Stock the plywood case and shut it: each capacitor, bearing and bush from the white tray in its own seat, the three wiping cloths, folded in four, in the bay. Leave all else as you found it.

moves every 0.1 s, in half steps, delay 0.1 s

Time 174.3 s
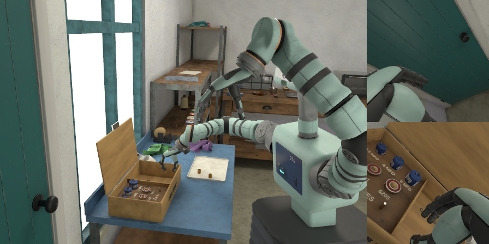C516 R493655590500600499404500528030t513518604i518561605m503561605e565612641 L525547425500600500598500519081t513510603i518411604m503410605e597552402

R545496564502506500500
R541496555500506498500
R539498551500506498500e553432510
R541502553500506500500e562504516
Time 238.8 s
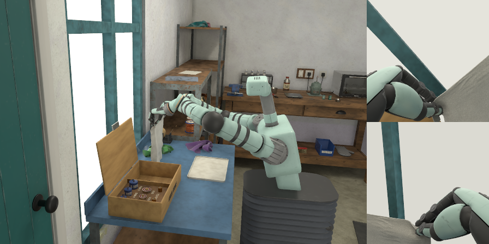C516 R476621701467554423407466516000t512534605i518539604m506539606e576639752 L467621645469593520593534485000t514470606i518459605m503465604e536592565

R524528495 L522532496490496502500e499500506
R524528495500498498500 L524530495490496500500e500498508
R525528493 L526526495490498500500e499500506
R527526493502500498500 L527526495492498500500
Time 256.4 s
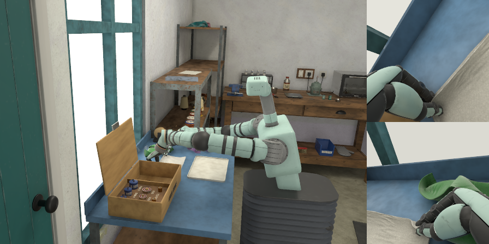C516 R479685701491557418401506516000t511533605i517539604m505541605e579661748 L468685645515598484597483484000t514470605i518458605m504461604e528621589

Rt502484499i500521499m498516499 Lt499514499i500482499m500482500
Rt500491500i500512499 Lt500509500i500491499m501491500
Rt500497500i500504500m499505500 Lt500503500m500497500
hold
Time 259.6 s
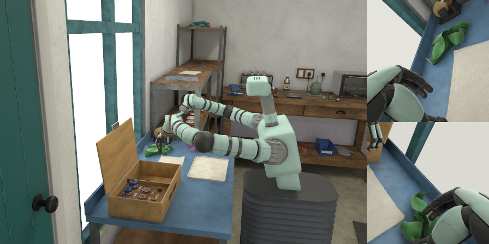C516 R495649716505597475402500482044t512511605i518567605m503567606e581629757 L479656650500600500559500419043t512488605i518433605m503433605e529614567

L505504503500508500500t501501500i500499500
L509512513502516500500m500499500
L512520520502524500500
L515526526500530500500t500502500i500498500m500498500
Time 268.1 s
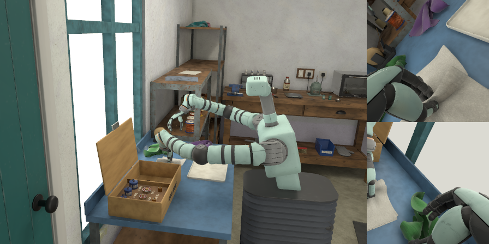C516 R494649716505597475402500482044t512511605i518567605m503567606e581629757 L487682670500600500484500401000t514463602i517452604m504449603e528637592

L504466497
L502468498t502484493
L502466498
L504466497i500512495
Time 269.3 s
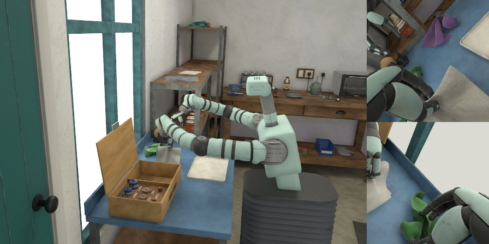C516 R494649716505597475402500482044t512511605i518567605m503567606e581629757 L487661670500600500484500401000t514464602i518452604m504450604e528627592

L502468498
L504468497
L504466497
L504468497
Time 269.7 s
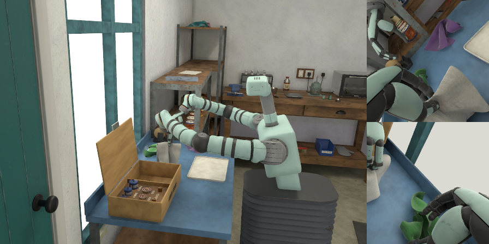C516 R494649716505597475402500482044t512511605i518567605m503567606e581629757 L487655670500600500484500401000t514464602i518452604m504450604e528623593

L504472497
L504474497
L504478497
L504484497
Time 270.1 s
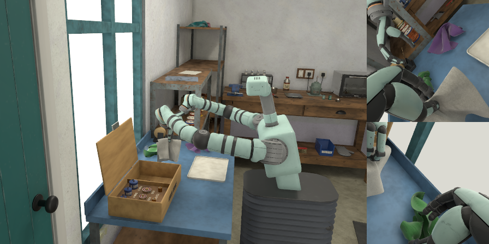C516 R494649716505597475402500482044t512511605i518567605m503567606e581629757 L487649670500600500484500401000t514464602i518452604m504450604e529620595

hold
hold
hold
hold
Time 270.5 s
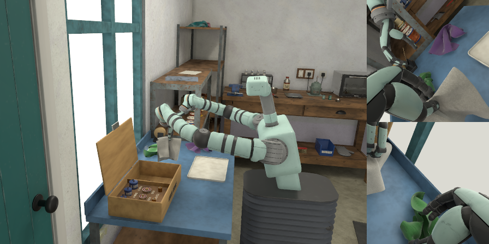C516 R494649716505597475402500482044t512511605i518567605m503567606e581629757 L487648670500600500484500401000t514464602i518452604m504450604e529620595

L503496495
L505496495e501494504
hold
hold
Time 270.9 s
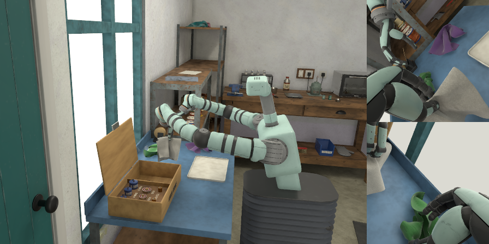C516 R494649716505597475402500482044t512511605i518567605m503567606e581629757 L487648670500600500484500401000t514464602i518452604m504450604e529619594

hold
hold
hold
hold
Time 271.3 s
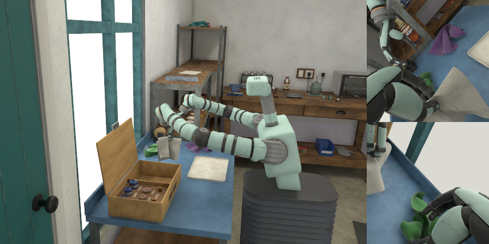C516 R494649716505597475402500482044t512511605i518567605m503567606e581629757 L487648670500600500484500401000t514464602i518452604m504450604e529619594

hold
hold
hold
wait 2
L510490488500492500500
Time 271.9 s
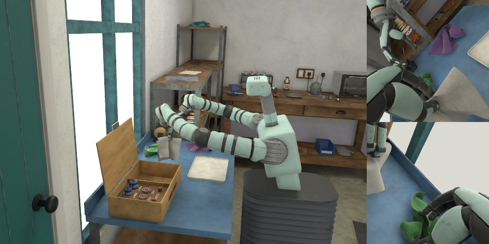C516 R494649716505597475402500482044t512511605i518567605m503567606e581629757 L487648670500600500484500401000t514464602i518452604m504450604e529619594

L517482480500486500500
L523474471500480500500
L528468466500476500500
L529464464502474500500
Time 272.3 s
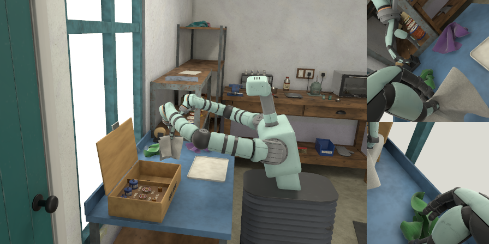C516 R494649716505597475402500482044t512511605i518567605m503567606e581629757 L491644664500600499499499400000t514464602i518452604m504450604e527616582

L529466464502472500500
L529468464500472498500
L529468464500474498500
L527472462500474500500
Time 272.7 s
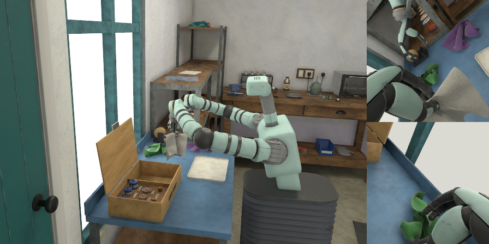C516 R494649716505597475402500482044t512511605i518567605m503567606e581629757 L497637657500600500519500402000t514464602i518452604m504450604e529610569

L526476458500474500500
L524484455500476498500
L523490451500476498500
L520494449500476500500
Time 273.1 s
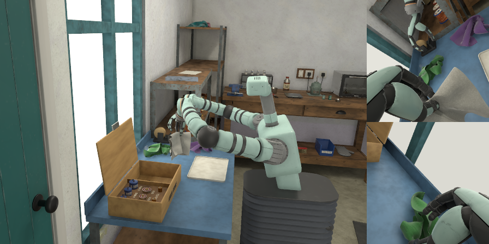C516 R494649716505597475402500482044t512511605i518567605m503567606e581629757 L502634648500600500538500408000t514464602i518452604m504450604e533605557

L520494449500476500500
L522494449500476500500
L523494451500476500500e526480458
L521496451500476498500
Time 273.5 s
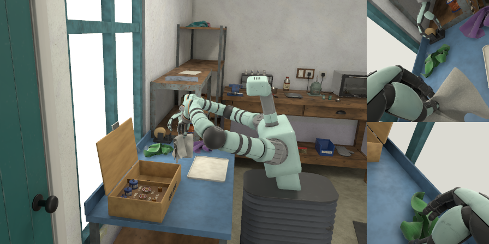C516 R494649716505597475402500482044t512511605i518567605m503567606e581629757 L507633637499600501555501416000t514464602i518452604m504450604e539601546

L520496449500476498500
L520496449500476498500
L521494451498478500500
L523494451498478500500
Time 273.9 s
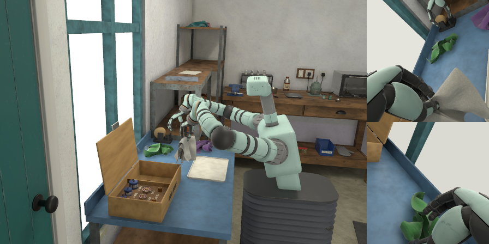C516 R494649716505597475402500482044t512511605i518567605m503567606e581629757 L511633626500600501569501427000t514464602i518452604m504450604e546598537

L523496451500476498500
L520498449500476498500
L517500450500478500500
L513508453498480500500
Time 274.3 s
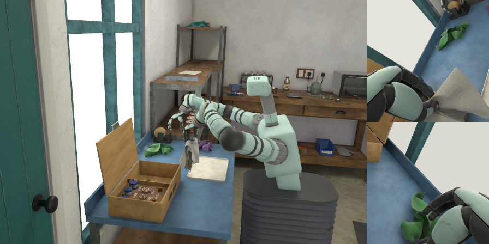C516 R494649716505597475402500482044t512511605i518567605m503567606e581629757 L515633615500600501581501441000t514464602i518452604m504450604e553597529

L508516456498482500500
L504522456500484500500
L500526457500486498500
L493524463498488498500
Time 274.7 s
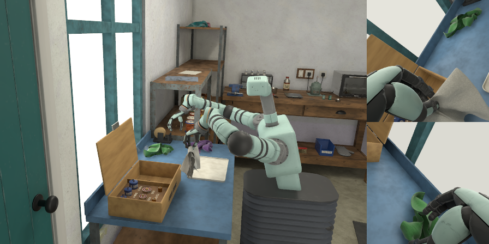C516 R494649716505597475402500482044t512511605i518567605m503567606e581629757 L516638605500600501587500452000t514463602i518452604m504450604e559599522

L484522473498490500500
L473516485
L463510497500498500500
L456506505
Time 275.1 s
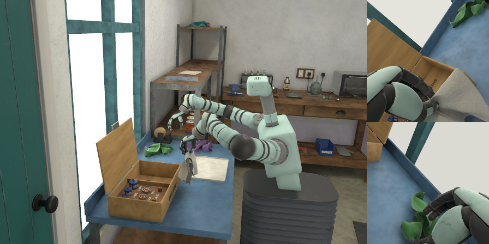C516 R494649716505597475402500482044t512511605i518567605m503567606e581629757 L510643602500600500590500456000t514463602i518452604m504450604e559601522

L453504507
L451504508
L451504508
L453506509
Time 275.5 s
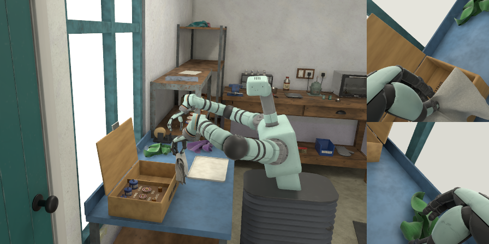C516 R494649716505597475402500482044t512511605i518567605m503567606e581629757 L499644603501600500590499456000t514463602i518452604m504450604e553603526

L455508509e474506523
L456516507
L458520506
L460526506
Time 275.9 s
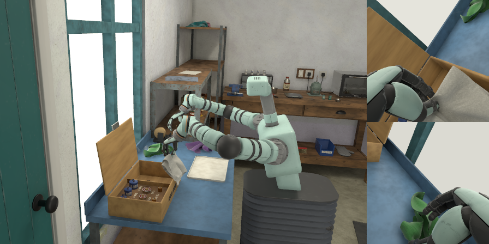C516 R494649716505597475402500482044t512511605i518567605m503567606e581629757 L488648605501600500590499456000t514463602i518452604m504450604e548605530

L463528507
L467526507
L471522506
L478516502
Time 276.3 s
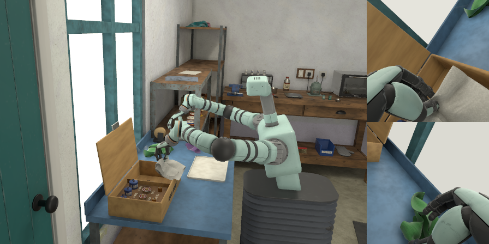C516 R494649716505597475402500482044t512511605i518567605m503567606e581629757 L480655607501600500590499456000t514463602i518452604m504450604e543609534

L488510500
L496504501
hold
L502496500
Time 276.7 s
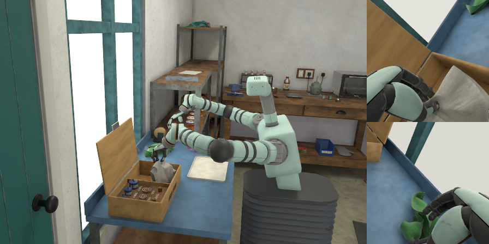C516 R494649716505597475402500482044t512511605i518567605m503567606e581629757 L478657607500600500590500456000t514463602i518452604m504450604e542610535

hold
hold
hold
L502496500
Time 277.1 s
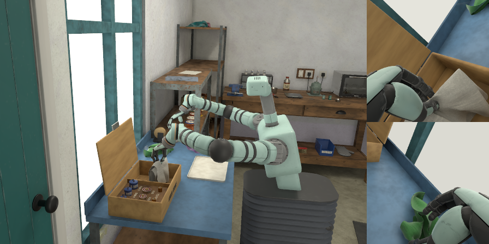C516 R494649716505597475402500482044t512511605i518567605m503567606e581629757 L478656607500600500590500456000t514463602i518452604m504450604e542610535

L500496502
hold
hold
hold
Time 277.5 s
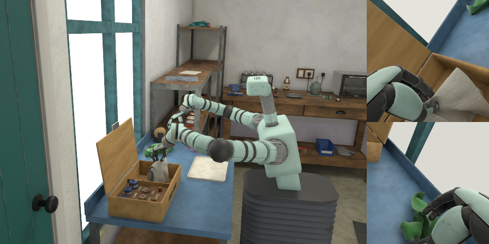C516 R494649716505597475402500482044t512511605i518567605m503567606e581629757 L478656607500600500590500456000t514463602i518452604m504450604e542610535

hold
hold
hold
hold
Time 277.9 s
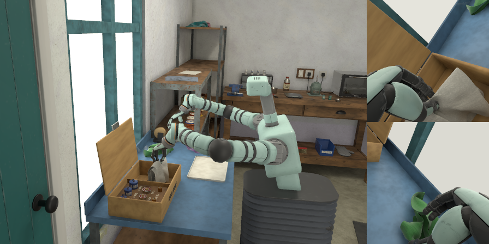C516 R494649716505597475402500482044t512511605i518567605m503567606e581629757 L478656607500600500590500456000t514463602i518452604m504450604e542610535

hold
L498500500500498502500
L490504500500496502500
L484508501501494504500
L480510502503492504500
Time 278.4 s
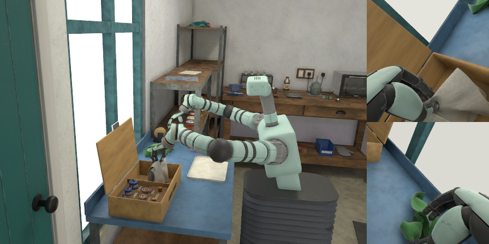C516 R494649716505597475402500482044t512511605i518567605m503567606e581629757 L476657607499600500591501458000t514463602i518452604m504450604e541611536

L478512502503492504500
L478514502501492504500
L480514502501492506500
L480514502501492506500
